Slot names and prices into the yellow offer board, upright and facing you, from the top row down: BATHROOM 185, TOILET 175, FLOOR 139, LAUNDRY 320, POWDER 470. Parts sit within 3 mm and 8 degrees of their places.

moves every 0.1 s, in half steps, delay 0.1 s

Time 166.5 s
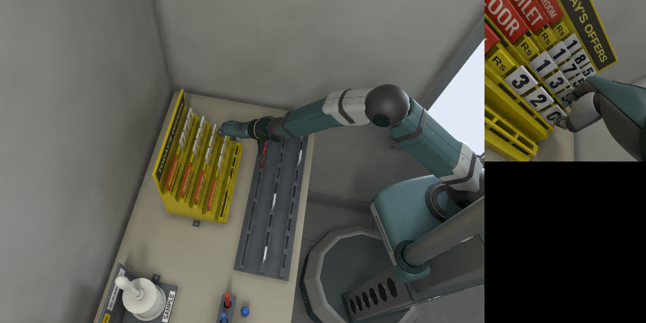C563 R495786422475593529408469523010t515529625i515565625m506543571e588681378

R556482495479516495500m500500502
R570508492474520494500m500500502
R578524493471524493500m500500502
R578526493473524492500
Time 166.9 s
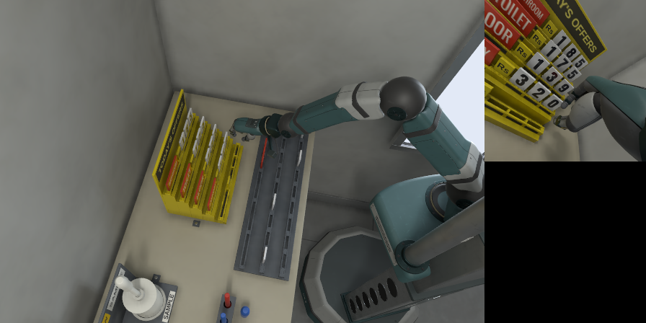C563 R507784420481597517410476538010t515529625i515564625m506543573e594673377

R573526493476524493500
R570528495478522493500
R561530495484518495500
R547530495488514495500
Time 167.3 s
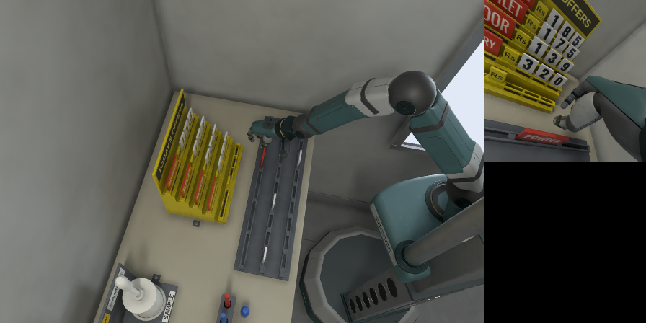C563 R522790418487599503417487555010t515529625i515564625m506543574e598669378

R532524496492508498500
R520516499496504497500
R511508499
hold
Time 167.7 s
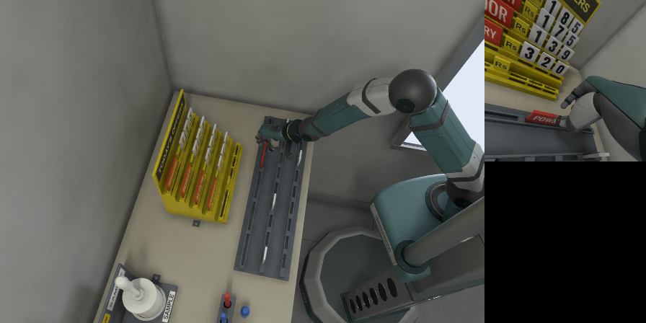C563 R528794416489599499420492559010t515529625i515564625m506543574e599669380

hold
hold
R500510500
R500520500498502501500t500506500i500496500
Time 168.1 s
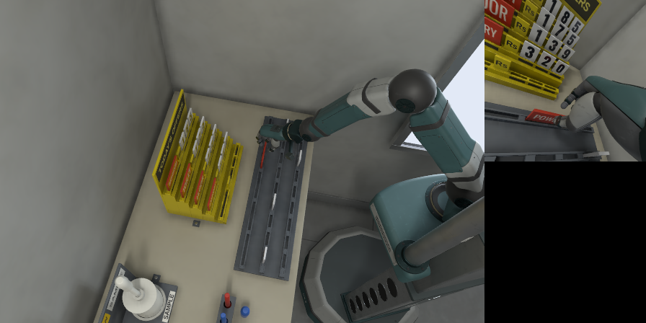C563 R528794416489599499420492559010t515529625i515564625m506543574e599669380

R498530501
R499532503t500505500i500496500
R503528501t500505500i500496500
R502518499t500505500i500496500
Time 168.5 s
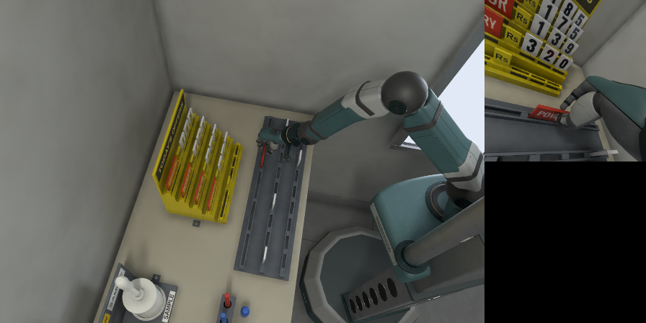C563 R528800417488599498421492560002t515535625i516560625m506543574e596673381

R500508500t500505500i500495500
R500504500t500502500i500497500
Rt501504498i501496498
Rt501508497i501493497m500500497
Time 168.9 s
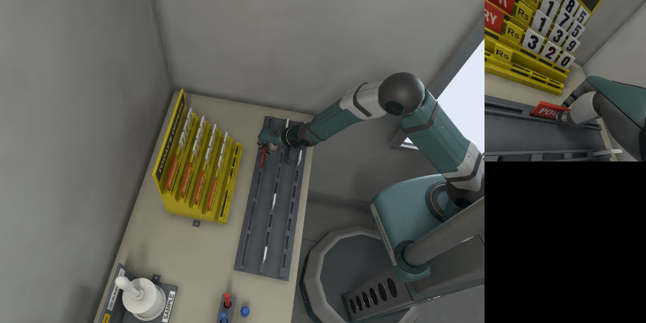C563 R528802417488599498421492560000t515538625i516557626m506543574e595675382

Rt502511496i502491496
R500496500m500500497
R500486500m500500497
R500470500m500500497
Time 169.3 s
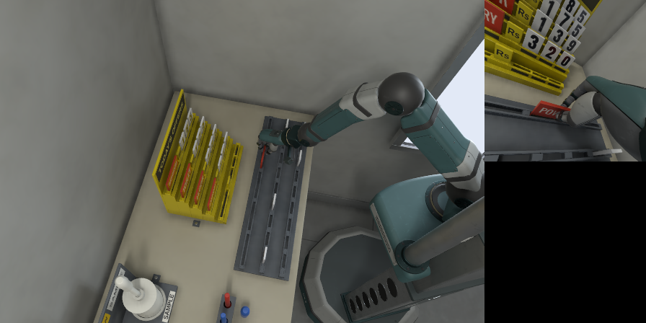C563 R528802417488599498420492560000t515539624i517556625m506543571e595675382

R500448500m500500497
R498432496501498502500
R490428473503494505500m500500497
R480436445504490512500
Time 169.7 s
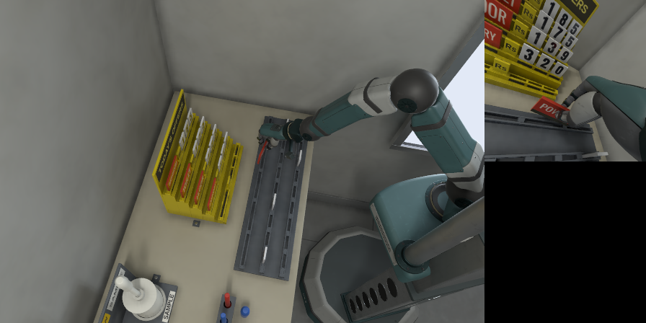C563 R528791416487599499420491559000t516540624i517556625m507543568e599668379

R467468418506486520500m500500497
R458498400506482524500
R454516388505480527500
R453516387503480528500m500501498
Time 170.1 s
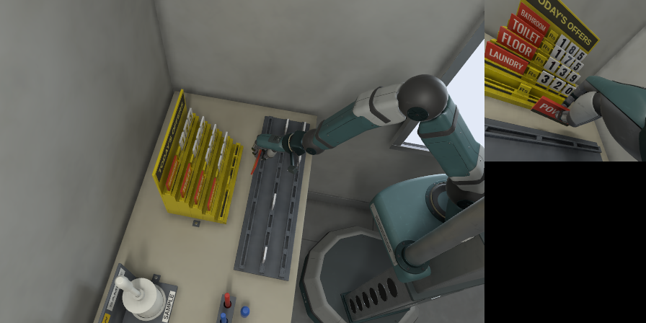C563 R521786399474597501417477550000t516540624i517556625m507544564e600664371

R458516387503480528500
R456518388502480529500
R454518400501482527500
R453518416499486523500
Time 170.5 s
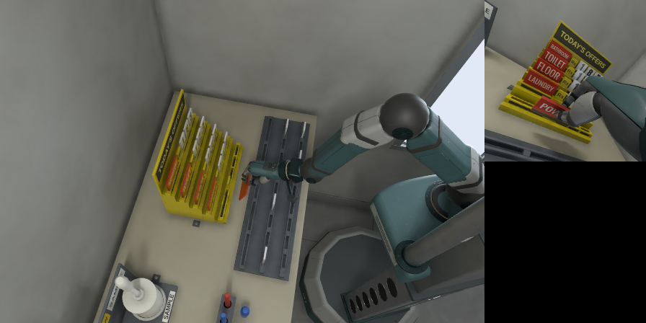C563 R511789377456590499417460538000t516540624i517556625m507545563e591670364

R452516444499490519500
R453516471499494514500
R461512491
R475508500498500505500
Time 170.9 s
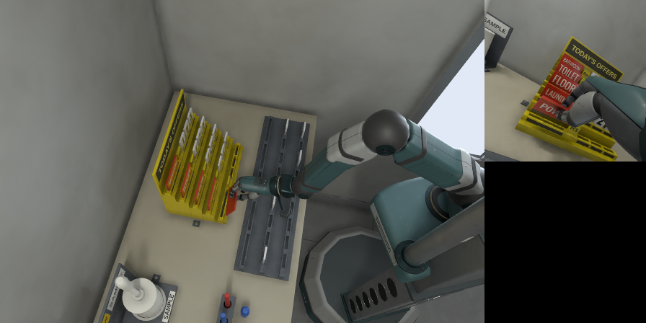C563 R501792368446584495420450533000t516540624i517556625m507545563e583679359

R489504501499500503500
R497504499
hold
R500502500
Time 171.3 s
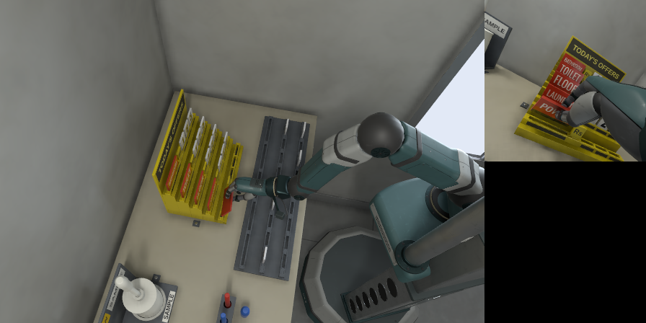C563 R498793368445583495420449533000t516540624i517556625m507545563e581682359

hold
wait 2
R506506506493504499500
R509512509487508498500
R509514509489506497500
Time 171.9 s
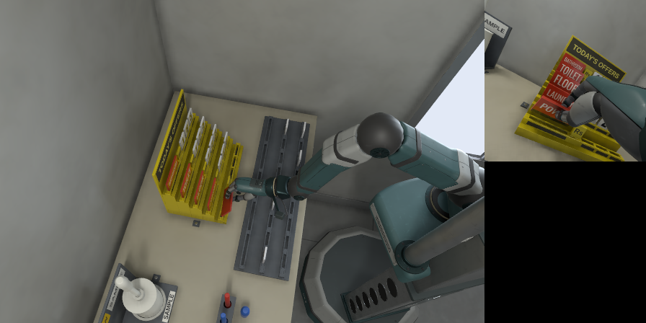C563 R498794368445583494421450535000t516540624i517556625m507545563e581682359

R506510503
R504506507498502501500
R501502511499502498500
R494500510497502486500
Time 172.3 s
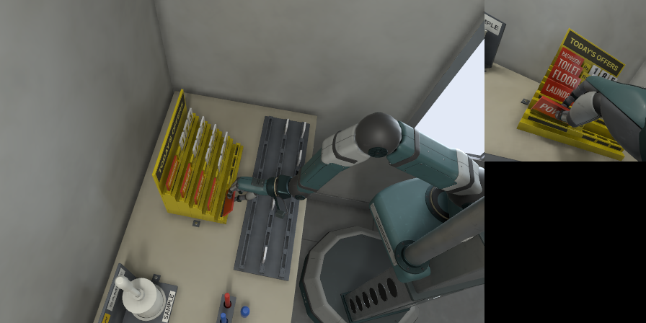C563 R500796369446584492421453539000t516540624i517556625m507545563e581683360

R488496507495500473500
R484496504494500467500
R484496504494500467500
R486502503
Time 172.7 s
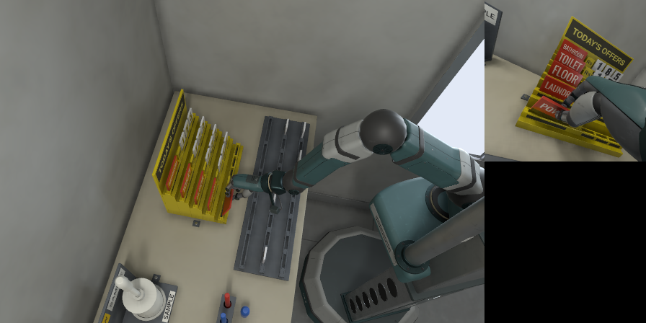C563 R498796370459590489415466541000t516540624i517556625m507545563e583680360

R488506502500500496500
R491510500502500504500
R494510501501500506500
R496510497501500506500
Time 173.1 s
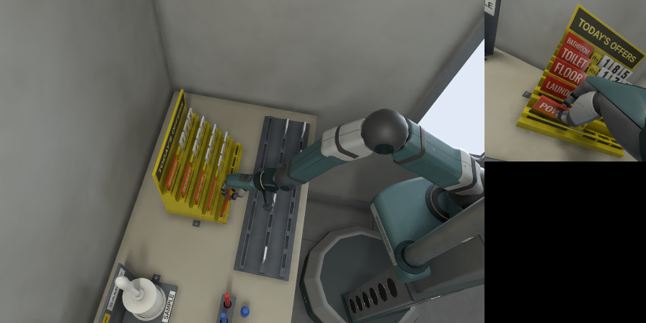C563 R496797370466593488413473541000t516540624i517556624m507545563e583680360

R497506495500498504500
R497504495502498504500
hold
hold
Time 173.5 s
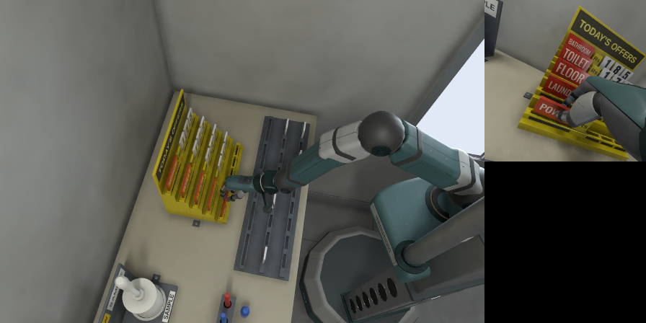C563 R495798370463592488414470541000t516540624i517556625m507545563e582681360

hold
R499504498499500503500
R498506496
R498508496
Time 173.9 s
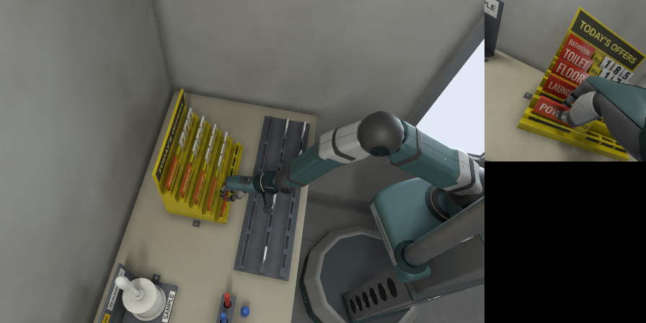C563 R495798369462592488414469540000t516540624i517556625m507545563e581682360

R497506499501500502500t500507498i500494498
Rt500502499i500498499
Rt500499500i500501500
R500496500t500497500i500503500
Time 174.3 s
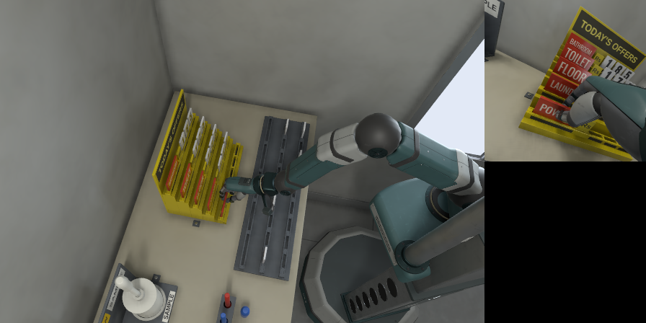C563 R494800369461591489414468540000t515540624i516557625m507545563e581683360

Rt500495500i500504500
R500496500t500491500i499507500m500501504
R502494499i499504500m500499504
R502484499m500499508
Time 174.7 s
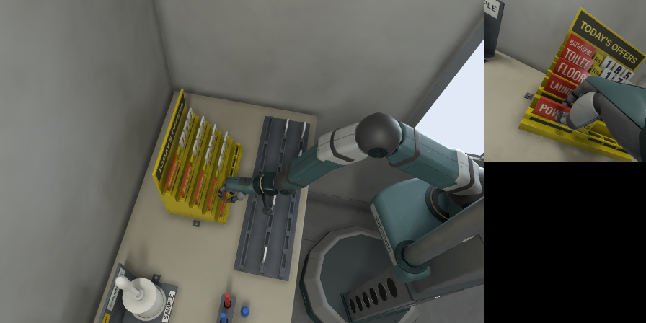C563 R494799369461591489414468540004t515534624i516562625m507545564e581683360

R504472503m500500505
R515458519504502498500m500501504
R530452539506504494500m499500502
R549468562509506491500m499500502
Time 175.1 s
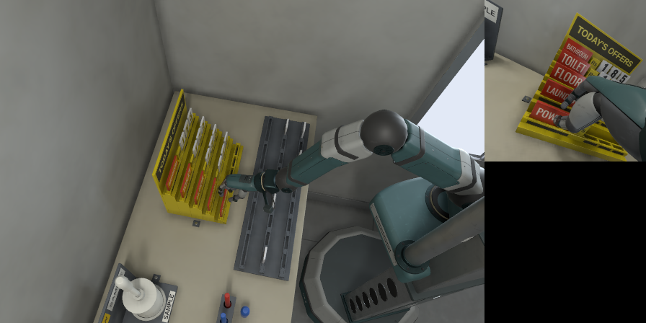C563 R495794370461592489414468540010t515529624i515564625m507544571e584679360

R561488581510508490500m500500502
R567500591512510489500m500500502
R569502595511510487500
R570500597511510487500
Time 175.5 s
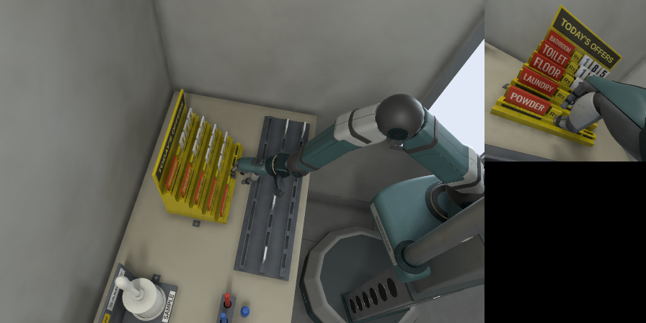C563 R507790385467594497414471543010t515529624i515564625m506544573e590672366

R570500597511510487500m500500501
R569500595510510485500
R570502597510510485500
R570500597509510486500
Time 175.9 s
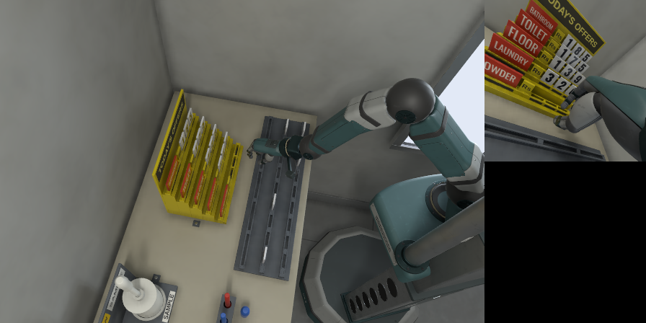C563 R521790404476597507415476547010t515529624i515564625m506544574e596668373

R570500597508512485500
R570500597508510485500
R570502597508510485500
R564504590506510486500
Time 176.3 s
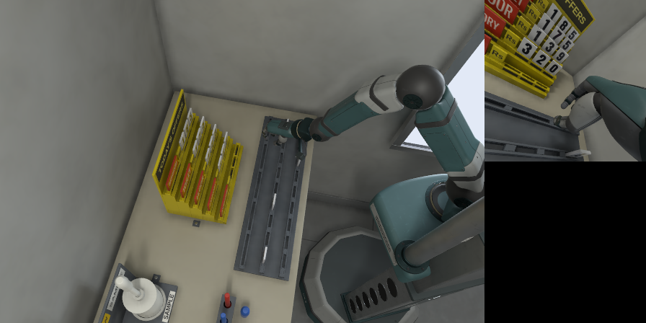C563 R535790423487598513416481552010t515529624i515564625m506544574e603666381

R558506583505508488500
R549512567505506488500
R539516552503504489500
R525516534
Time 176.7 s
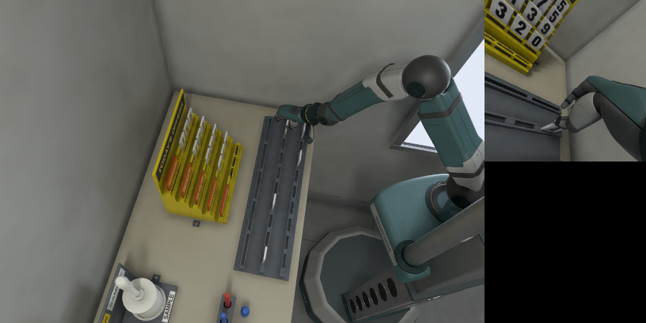C563 R547792440496598518418487556010t515529624i515564625m506544574e607667388

R516510521502500495500
R507504510501500497500
hold
R501500502
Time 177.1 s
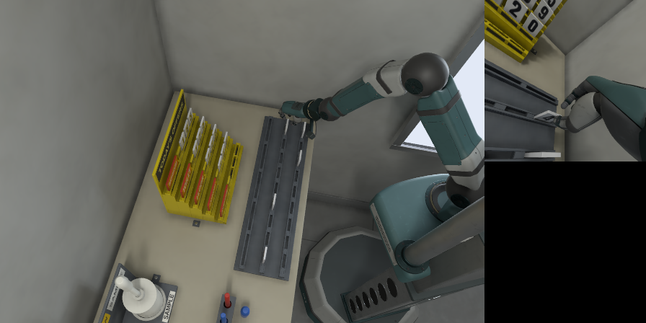C563 R551794445500598518418490556010t515529624i515564625m506544574e608669391

hold
R501502502
R500510500
R500518500t500504500i500497500
R500530500
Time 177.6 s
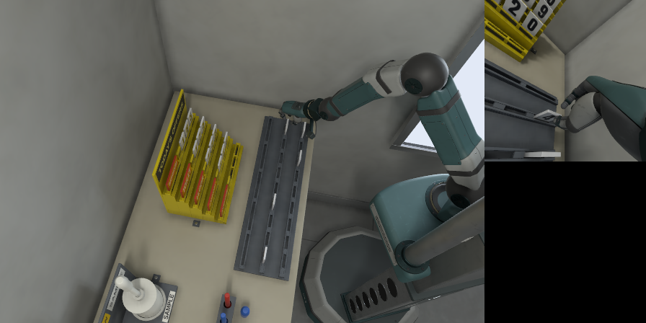C563 R551795445500598518418490556010t515529624i515564625m506544574e608669391

R500534500
R502528499t500503500i500497500
R500518500t500503500
Rt500503500i500497500
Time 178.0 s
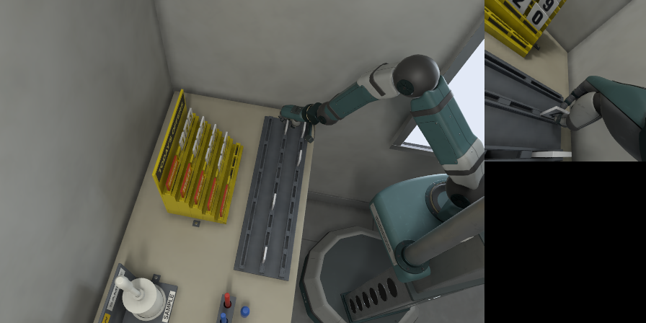C563 R551801445500598518418490556004t515533624i516561625m506544574e605673394

Rt500503500i501497500
R500500500t500503500i501497500
Rt499503500i500497500
Rt500504500i500496500
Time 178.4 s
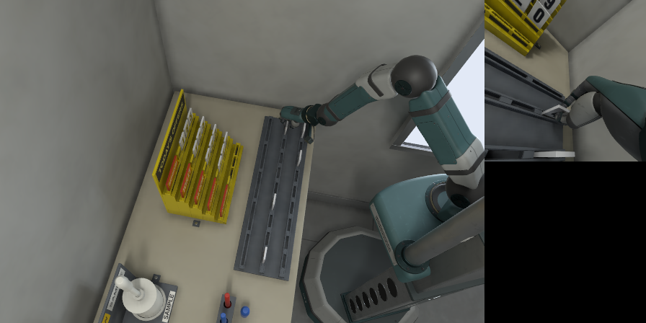C563 R551802445500598518418490556000t515537624i516558625m506544574e605674394

R500498500t500502499i500498499
R500486500t501505498i501495498m500500498
R500472500t501509496i501491496m500500497
R500452500m500500497
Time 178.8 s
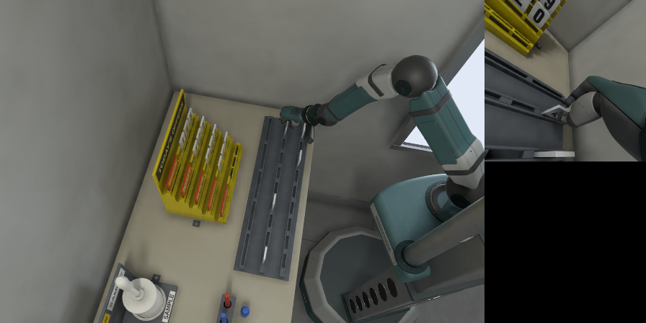C563 R551801445500598518418490556000t515538624i516556625m506544574e605674394

R498438496501500502500m500500497
R487428480503498505500m500500497
R473430458503494510500t501508498m500500497
R454460434503490514500m500500497
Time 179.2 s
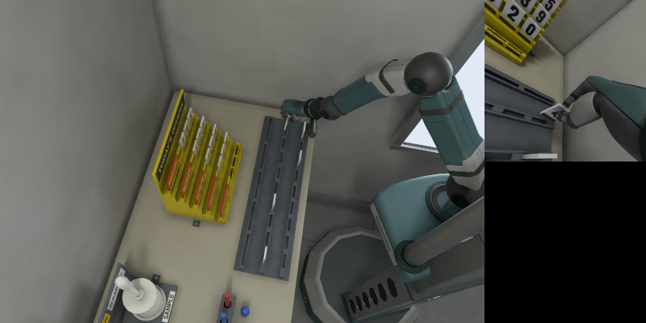C563 R550790444498598519418488556000t515539623i516555625m506544570e610666389

R441492418504488520500
R433514409503486523500m500500497
R431516405503486523500
R430516403502486524500m500500497
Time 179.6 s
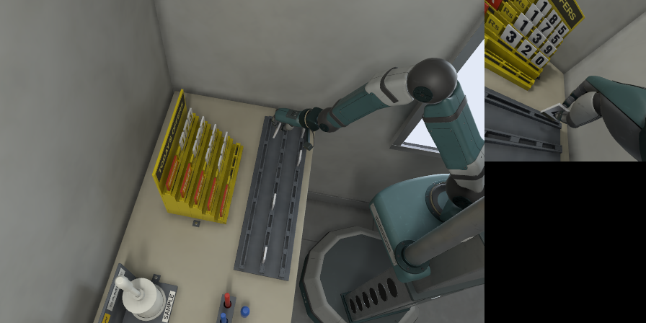C563 R538785429485596522416476549000t516539624i516555625m506544567e606664382

R433514404500486525500
R433516404500486525500m500501498
R433516409499484523500
R433514420498486522500
